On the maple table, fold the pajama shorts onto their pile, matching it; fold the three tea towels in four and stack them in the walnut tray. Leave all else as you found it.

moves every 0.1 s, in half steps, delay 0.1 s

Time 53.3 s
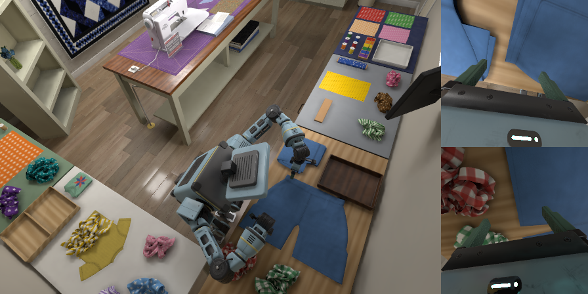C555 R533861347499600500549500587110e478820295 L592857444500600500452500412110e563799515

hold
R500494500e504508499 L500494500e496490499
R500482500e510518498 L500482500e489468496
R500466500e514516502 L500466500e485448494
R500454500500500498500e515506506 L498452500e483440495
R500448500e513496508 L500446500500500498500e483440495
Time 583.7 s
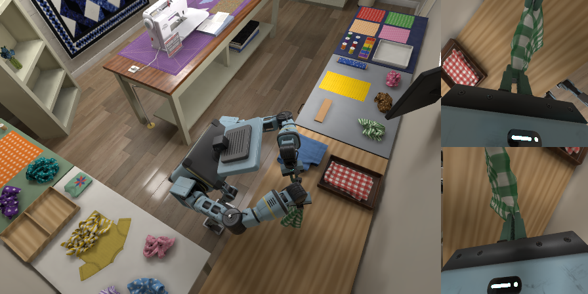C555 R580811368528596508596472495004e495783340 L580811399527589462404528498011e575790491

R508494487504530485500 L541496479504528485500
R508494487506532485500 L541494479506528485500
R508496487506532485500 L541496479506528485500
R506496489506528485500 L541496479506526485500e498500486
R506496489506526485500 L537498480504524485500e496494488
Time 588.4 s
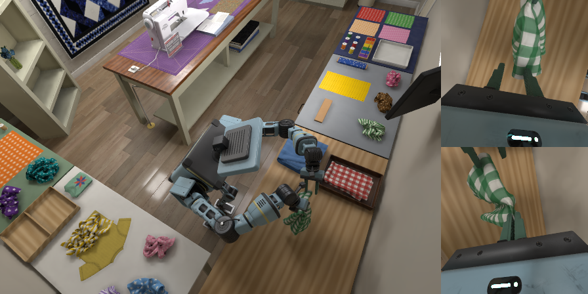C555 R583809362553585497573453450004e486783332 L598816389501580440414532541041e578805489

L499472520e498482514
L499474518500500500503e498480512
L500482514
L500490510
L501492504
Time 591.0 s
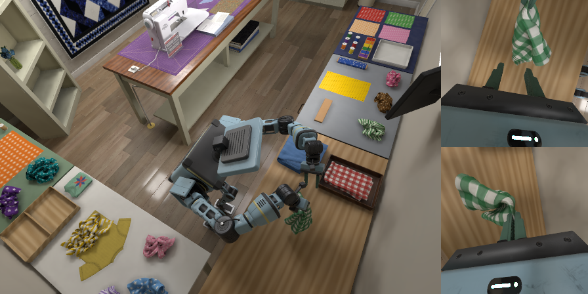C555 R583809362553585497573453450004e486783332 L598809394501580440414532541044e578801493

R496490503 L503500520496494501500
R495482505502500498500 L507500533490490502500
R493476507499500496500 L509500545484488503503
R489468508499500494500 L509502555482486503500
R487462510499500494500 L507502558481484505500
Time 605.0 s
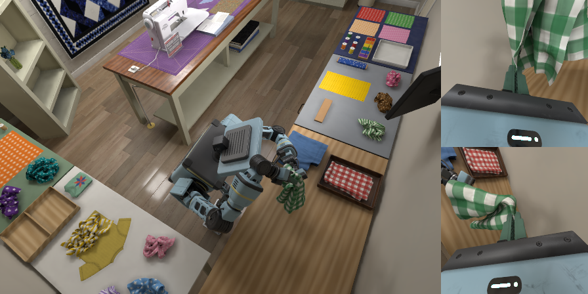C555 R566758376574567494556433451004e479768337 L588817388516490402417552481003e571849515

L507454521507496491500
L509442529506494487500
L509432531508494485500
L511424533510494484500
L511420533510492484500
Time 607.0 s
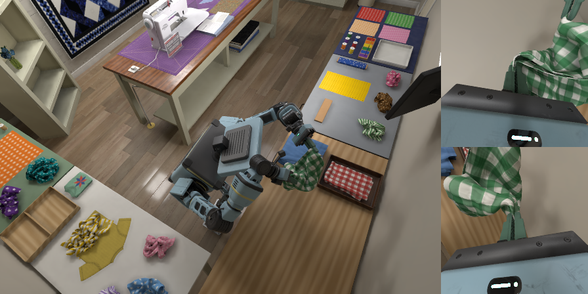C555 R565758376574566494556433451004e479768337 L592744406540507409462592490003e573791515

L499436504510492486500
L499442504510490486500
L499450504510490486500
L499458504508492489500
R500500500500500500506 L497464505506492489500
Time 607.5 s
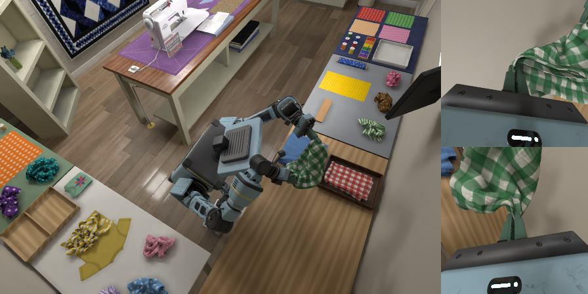C555 R565758376574566494556433451004e479768337 L591728408548510413475597497003e569779508

L494472501507492491500e483468493
R500500500500500500524 L491476495507492491500
L488480490509492493500
R500500500500500500519 L487484484509492493500e489480471
L489486483505494493500e495490468
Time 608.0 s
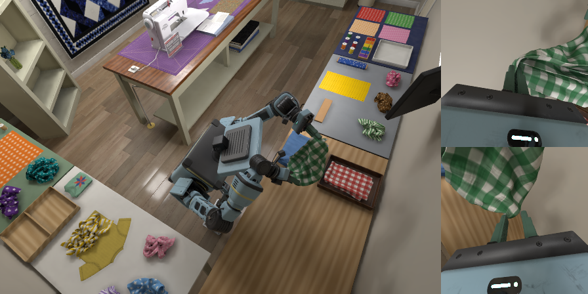C555 R565758376574566494556433451029e479768337 L589720407555511418484599503003e565771504

R500500500500500500504 L492490487503496495500e498496476
R495498497 L495494495502496498500e498496486
R489492494500500500504 L495498497502498498500
R480486489 L497500496
R473482486 L499498496
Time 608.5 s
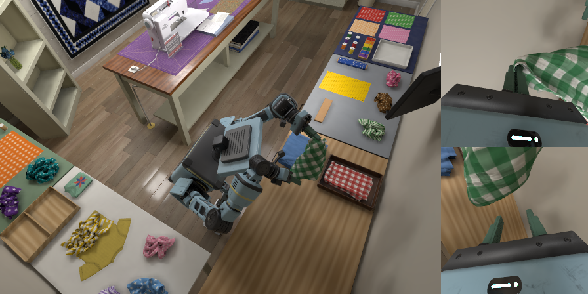C555 R564757375574567494556433451050e478768336 L587718404559512420488599506003e564769499

R469480481 L500498498
R466480479500500500504
R465480481 L498498498500498498500
R467480481
R471484484
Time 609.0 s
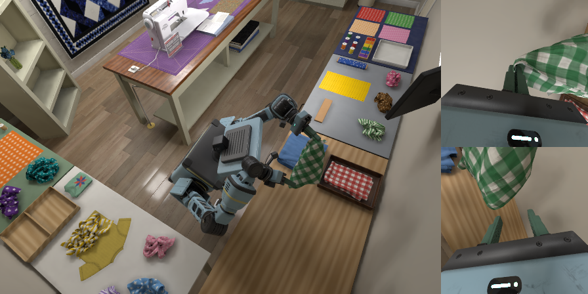C555 R556752370575566494556433451054e472767333 L587717404560512421488599506003e564768498

R478492487 L500500498502500500500
R485502492502500500500
R489512494504500499500 L497500496e502504489
R491526495508498499500 L497498496500498500500e504506485
R491536497514498496500 L499498496e504506485
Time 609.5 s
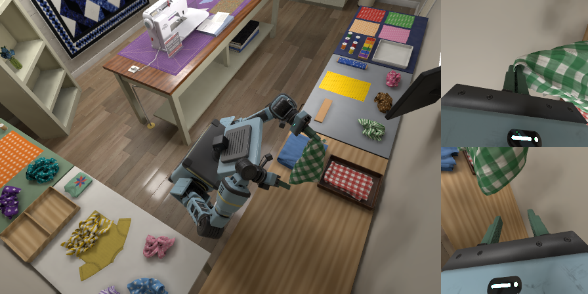C555 R550751367575566495555433450054e469767330 L586717403560512421489599507003e564768497

R489548498517498495500 L499498496500498498500
R489558498519498495500 L497500496
R492566499523496494500 L495500497502498500500
R492572501525496494500 L495500497502498500500
R492578501529496493500 L497498494500498500500
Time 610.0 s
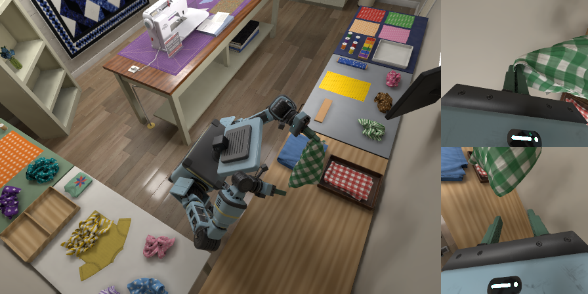C555 R548764367578562507554440441054e464780319 L586717403561512422489599507003e564769495

R492584501532496495500 L497498496
R492588501532494495500e453576461 L497500496500498500500
R492592503531494493500 L495500497
R492594503533494493500 L495498497500498498500
R492592503536494494500 L497498496
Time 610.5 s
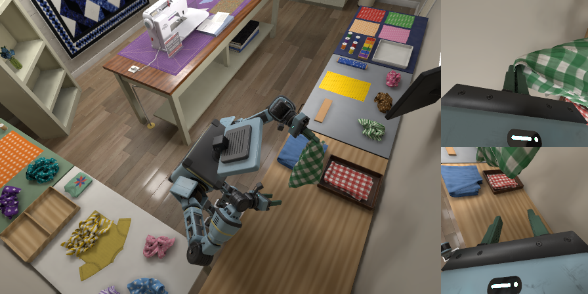C555 R546790367581551529553457427054e450805307 L585717401563512423489599507003e563768494

R494592503534494495500 L497500496500498500500
R494590503534494495500 L498500498
R494586503532492495500 L496498499500498500500
R494582501531492493500e450546502
R496578501529494493500 L497500496500498500500
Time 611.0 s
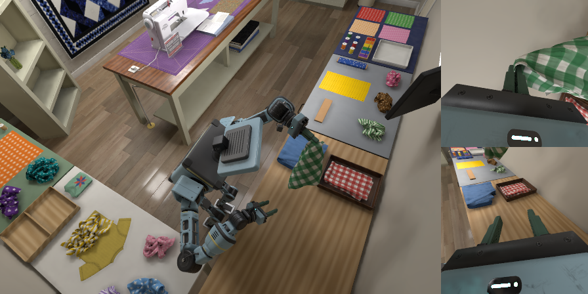C555 R544814368581534547555479420054e435822305 L584717401564512424490599507003e562767493

R496572501528494496500 L497500496
R496566503524494496500
R496558501522494497500 L498500498500498500500
R498548500518496497500
R500538500514496498500
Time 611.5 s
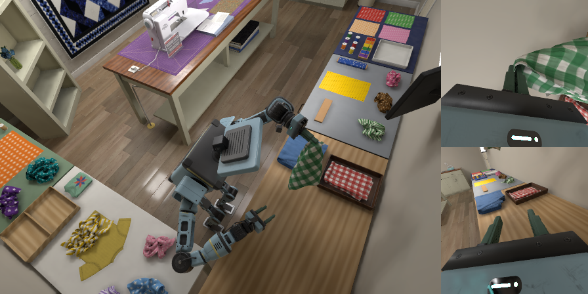C555 R543833368580519557559495419054e428832306 L583717400565512425489599507003e562766492

R498526502510496498500
R498516500506498499500 L500500500
R500508500
hold
hold
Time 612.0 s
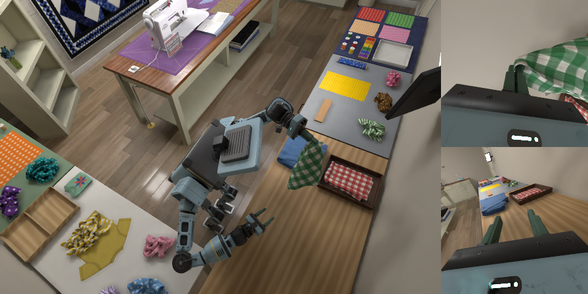C555 R543838368579514560560500420054e427836307 L583717400565512425489599507003e562766492

hold
hold
hold
R498500502
hold
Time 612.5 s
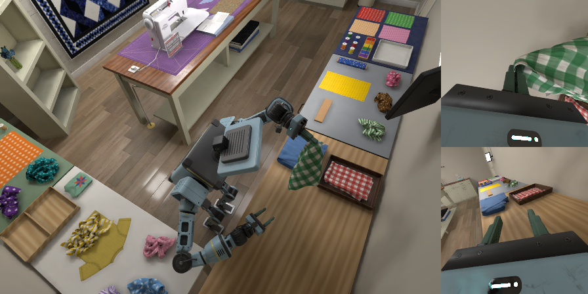C555 R543838368579514560560500420054e427836307 L583717400565512425489599507003e562766492

hold
hold
hold
hold
hold
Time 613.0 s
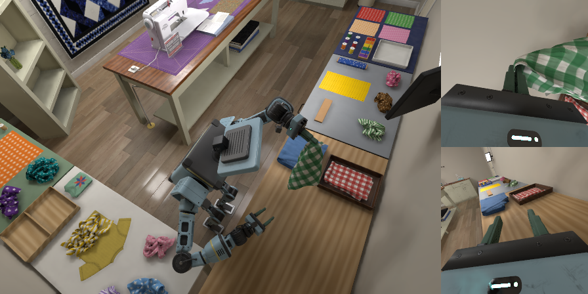C555 R543838368579514560560500420054e427836307 L583717400565512425489599507003e562766492

hold
hold
hold
hold
hold
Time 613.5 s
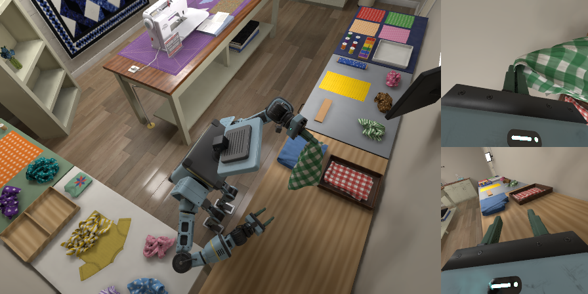C555 R543838368579514560560500420054e427836307 L583717400565512425489599507003e562766492

hold
hold
hold
hold
hold
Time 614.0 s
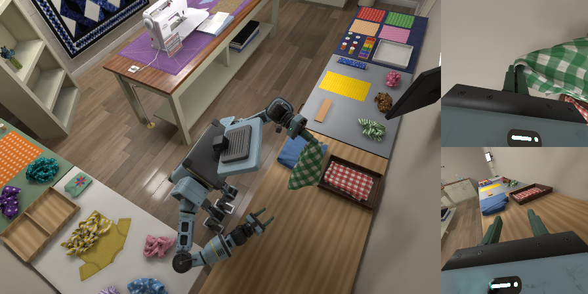C555 R543838368579514560560500420054e427836307 L583717400565512425489599507003e562766492

hold
hold
hold
hold
hold
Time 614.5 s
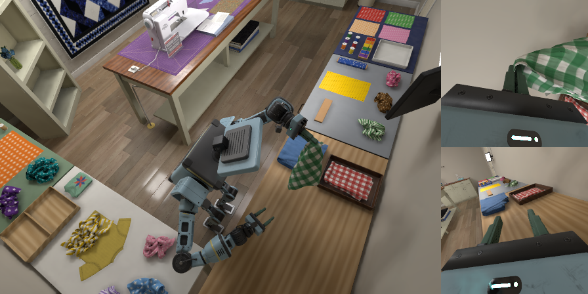C555 R543838368579514560560500420054e427836307 L583717400565512425489599507003e562766492

hold
hold
hold
hold
hold
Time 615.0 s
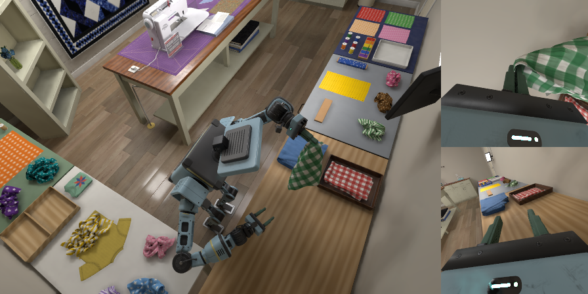C555 R543838368579514560560500420054e427836307 L583717400565512425489599507003e562766492

hold
hold
hold
hold
hold
hold
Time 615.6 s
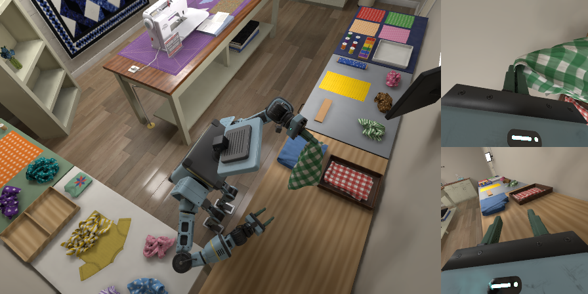C555 R543838368579514560560500420054e427836307 L583717400565512425489599507003e562766492

hold
hold
hold
L500500500502500500500
R502500500500498500500 L498502500504502501500
R504500499498496498500 L496508499507506503500
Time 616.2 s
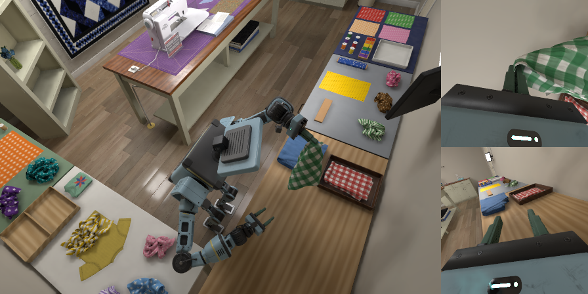C555 R543838368579514560561499420054e428837307 L583717400565513425489599508003e562766492

R506500499496494499500 L494512499507508503500
R510498498493494497500 L494516501509510503500
R510498500493492495500 L492516501513512504500
R512498500491490495500 L490520500515516506500
R514498498491490495500 L488522498515520508500
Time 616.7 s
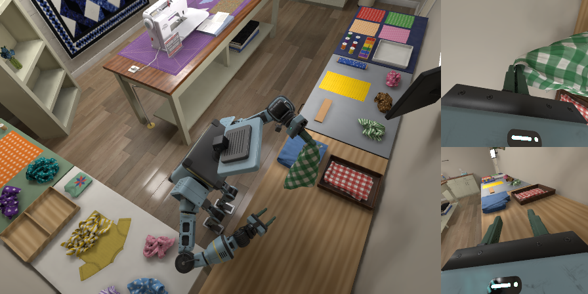C555 R545838368575515565566493425054e431840308 L581721400556523420487597519003e562767492

R516498499491490493500 L488524500515522508500
R518498499491488493500 L486526500515524506500
R518498499491486491500 L486528500515526506500
R518496499491486491500 L484530501515528508500
R518498499491484491500 L482530501513530508500
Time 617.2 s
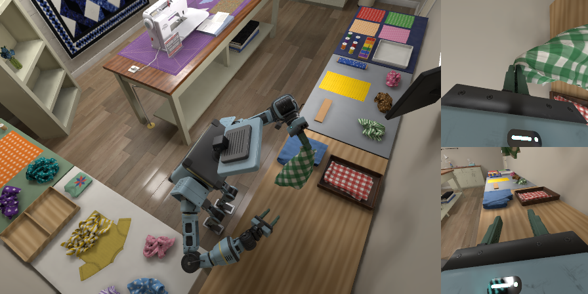C555 R550837368568516572573482435054e439844309 L577728400534538414487592536003e565770491

R520496499490484489497 L482530501511534506500
R522498499492484487500 L480532503509536507500
R522496499492484487500 L480532501505536507500
R522496499492484487500 L480530501503536508500
R522494497492484485500 L480530503501536506500e516528499
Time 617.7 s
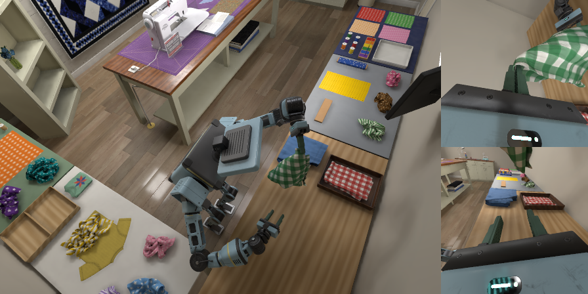C555 R555836368558515580580468449051e450849312 L572737400503546411495589545003e569778490

R520496497494484485500 L478528503497536507500e518534497
R520496499496484485500 L478526503495536507500e517538493
R522496499496486485500 L480528501493536507500
R522496499496486485500 L482526503491534506500
R520496499496486486500 L483524505489532506500
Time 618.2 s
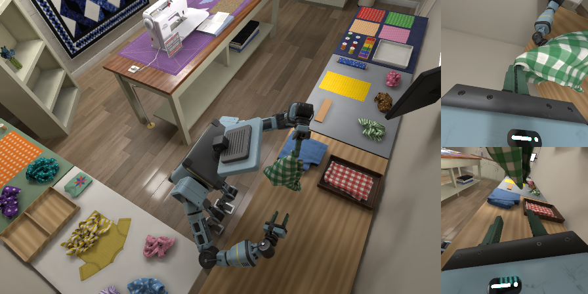C555 R561835367549512587581455461051e459851316 L567743401474541413504591542003e573786489

R518496499498486486497 L483520505487530506500
R518496497498488486500 L482520503485528506500
R518496497500490486500 L484520503485526506500
R516496497500490486500 L486518504485524506500
R514496498500490488500 L488514504485520506500
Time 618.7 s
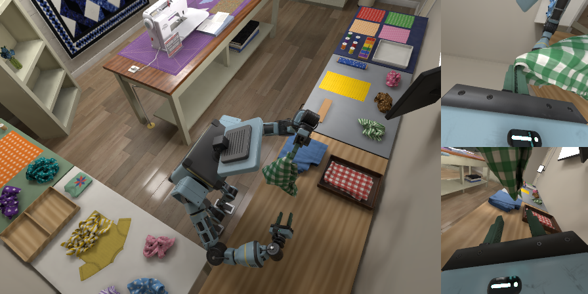C555 R566834367538507592577443472048e471852321 L562750402447526419508596526003e577801485

R512496500500492490500 L488512502485516506500
R510498500500494490500 L488512502487514506500
R508498499501494492500 L492510501489512506500
R508498499501496494500 L494506503490510504500
R506498499499498494500 L496506503492506501500
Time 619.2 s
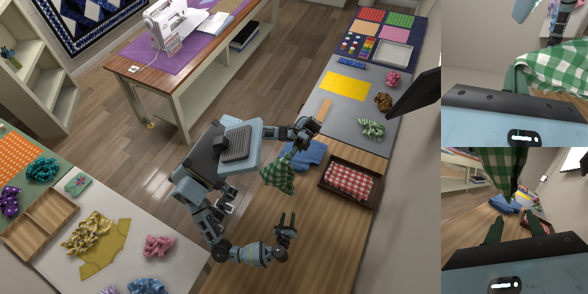C555 R568833367533504594574437477048e475852324 L560752403437515424506599514003e577809482

L496504501496504501500
hold
hold
hold
R502500500
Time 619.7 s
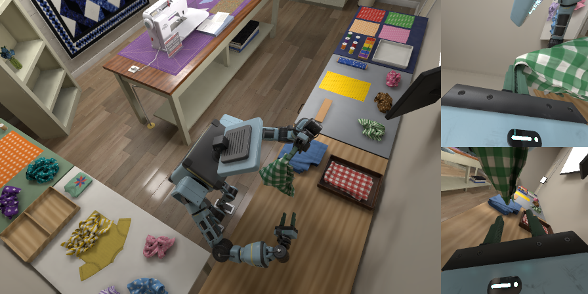C555 R569833367533504594573436477048e477851324 L559753403435513425506599512003e577812482

hold
R500500500
hold
hold
hold
hold
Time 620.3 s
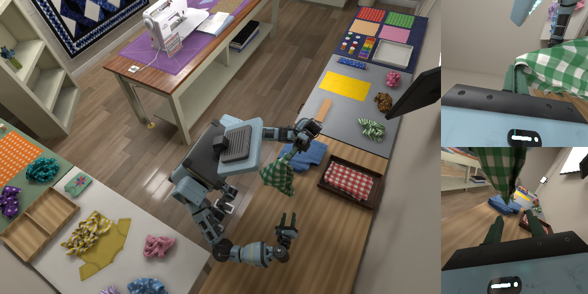C555 R569833367533504594573436477048e477851324 L559753403435513425506599512003e577812482

hold
hold
hold
hold
hold
hold
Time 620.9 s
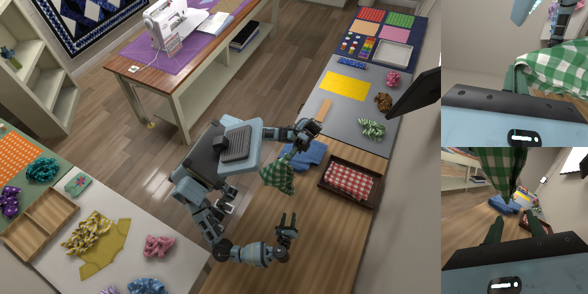C555 R569833366533504594573436477048e477851324 L559753403435513425506599512003e577812482

hold
hold
hold
hold
hold
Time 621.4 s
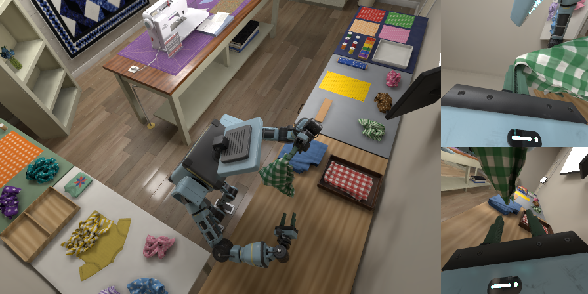C555 R569833366533504594573436477048e477851324 L559753403435513425506599512003e577812482

hold
hold
hold
hold
hold
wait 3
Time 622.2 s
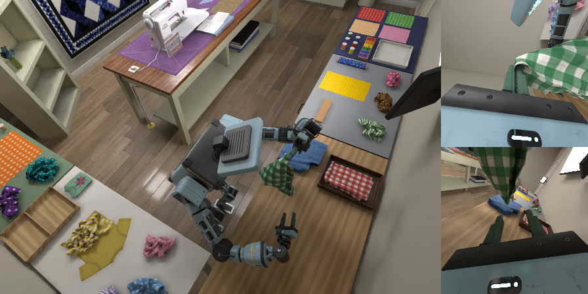C555 R569833366533504594573436477048e477851324 L559753403435513425506599512003e577812482

R500500502500498500496
R504500510
R507500517500500500492
R511500531
R515502542500500500492
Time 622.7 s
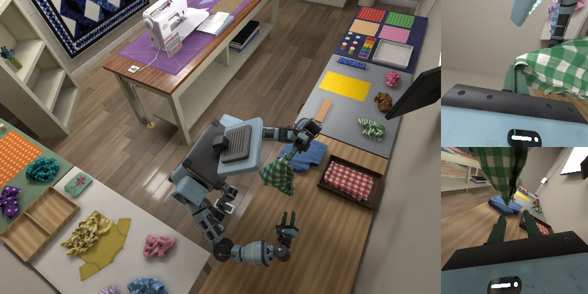C555 R570833369532504595573436478036e478852325 L559753403435513425506599512003e577812482

R518502550
R520502551500500500496
R520502547
R515500544e514500512
R512500537e509498509
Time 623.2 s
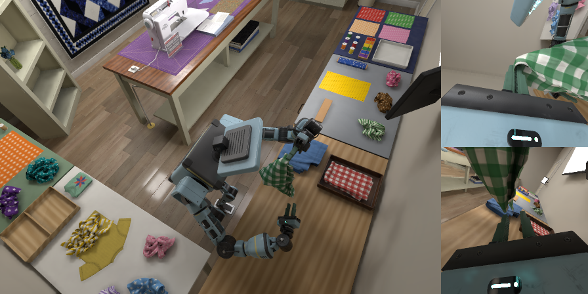C555 R575833382532504595573436478024e483853330 L559753403435513425506599512003e577812482

R511500531
R511502529
R511502531
R511502529
R508500525
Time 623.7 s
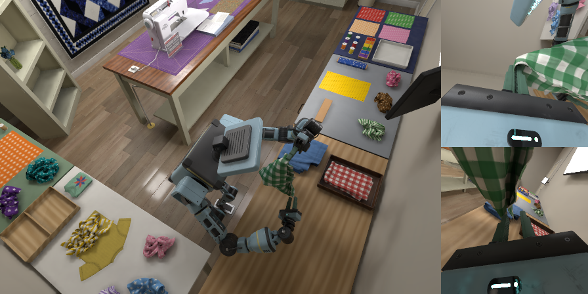C555 R578834390532504595573436478024e486853332 L559753403435513425506599512003e577812482

R507500521
R507500519
R504500514
R503500508
R501502504
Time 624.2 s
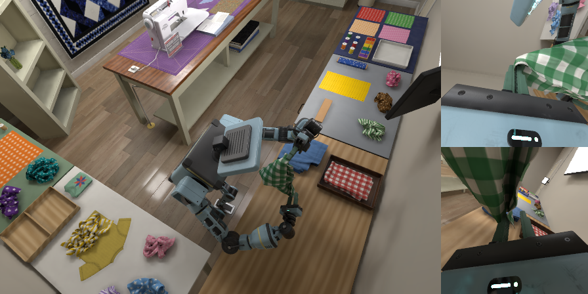C555 R580834396532504595573436478024e488853335 L559753403435513425506599512003e577812482

hold
R500500500
hold
R500500500502500500500
hold
R500500500
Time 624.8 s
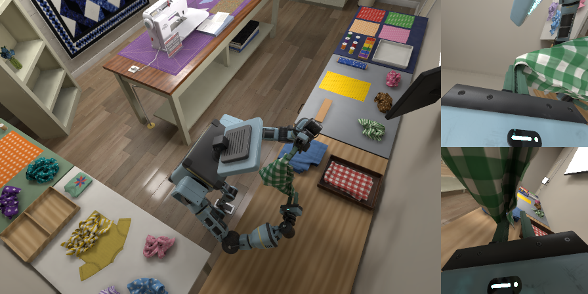C555 R580834396532504595573436478024e488854335 L559753403435513425506599512003e577812482

hold
R500500500500500500493
hold
hold
hold
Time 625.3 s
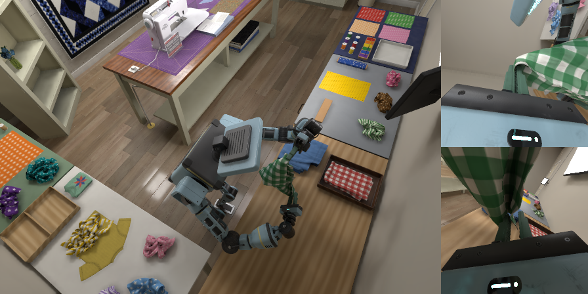C555 R580834396532503595573436477017e488854335 L559753403435513425506599512003e577812482

R500500500500500500491
hold
R500500500500500500495
hold
hold
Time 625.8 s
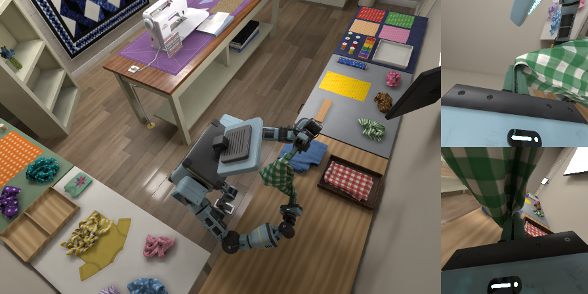C555 R580834396532503595573436477002e488854335 L559753403435513425506599512003e577812482

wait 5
R500496498500502502500
R499490494501502504500
R500482488501504508500
R499472484502506512500
R499464480503508516500
R500460476505508517500
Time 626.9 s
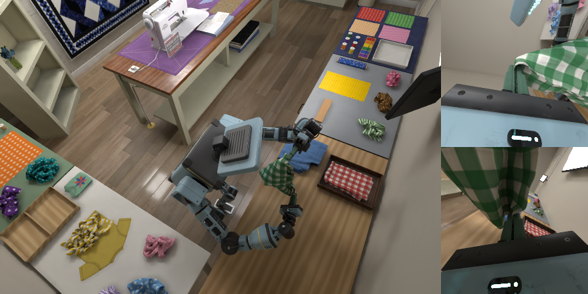C555 R580830394535504594576440474002e487851333 L559753403435513425506599512003e577812482

R499452470507510521500
R499446468508512523500
R499442468508514523500
R499440468510516525500
R499436466512516526500
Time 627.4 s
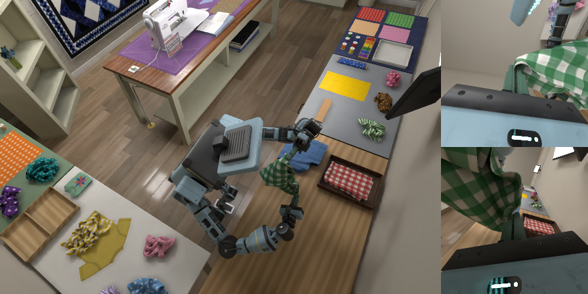C555 R580817386543507590583458463002e485843326 L559753403435513425506599512003e577812482

R500436464514516526500
R499436468514516526500e486448476
R497434468517516528500e484446476
R497434470518516525500e485450480
R498438474518514523500
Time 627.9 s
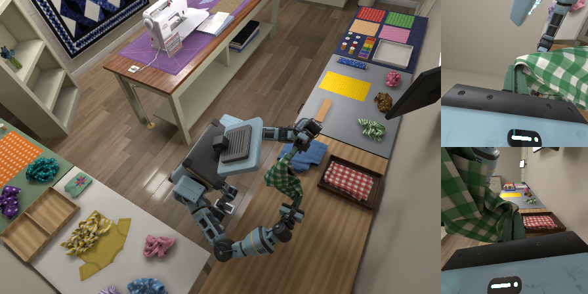C555 R579798376556508583583488445002e480827318 L559753403435513425506599512003e577812482

R497442478518514523500
R497446480518514523500
R496446485518514521500
R496448488518514521500
R494448489520514521500
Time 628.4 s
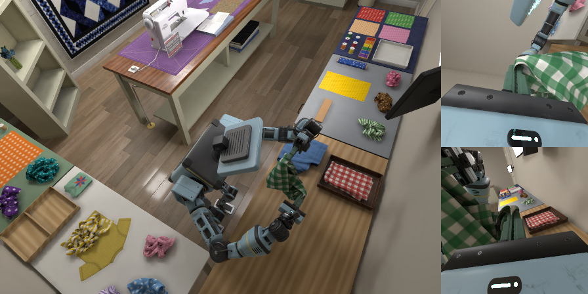C555 R578784371564507577576512436002e477818316 L559753403435513425506599512003e577812482

R494448489522514523500
R494444489522514525500
R493444491522514525500
R493444491522516525500
R493446491524516525500
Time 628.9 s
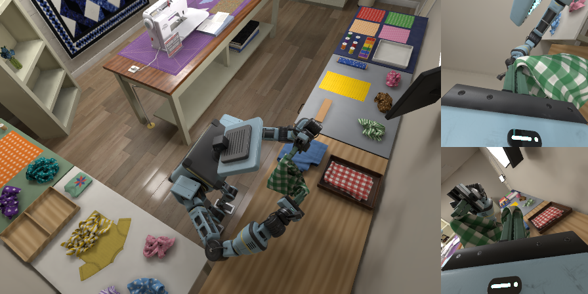C555 R577767368573508568560543432002e472803315 L559753403435513425506599512003e577812482

R491444491526516524500
R491444491526518524500
R491444491526518524500
R491446493526518522500
R493448493526516520500e482446513
